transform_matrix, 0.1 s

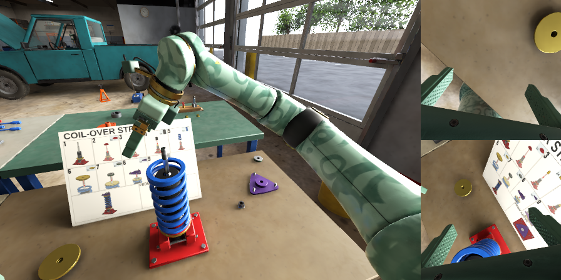R 616 -103 314, 32 46 -83, 83 -56 1, 110. L 502 238 138, 0 0 -100, 35 -94 0, 110. Base. Head -33 30. Camera 219 -50 515, 73 -47 -50, -54 -84 0
right matrix: 0.461 0.828 0.318 0.616 0.690 -0.560 0.458 -0.103 0.558 0.008 -0.830 0.314; gripper: 0.110
left matrix: 0.937 0.350 0.003 0.502 0.350 -0.937 -0.002 0.238 0.002 0.003 -1.000 0.138; gripper: 0.110
base: 0.000 0.000 0.000
head: -0.568 0.518

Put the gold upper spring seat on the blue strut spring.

right matrix: 0.461 0.828 0.319 0.616 0.690 -0.560 0.458 -0.102 0.558 0.009 -0.830 0.314
left matrix: 0.937 0.350 0.003 0.502 0.350 -0.937 -0.003 0.238 0.002 0.004 -1.000 0.138
base: -0.008 0.013 0.000
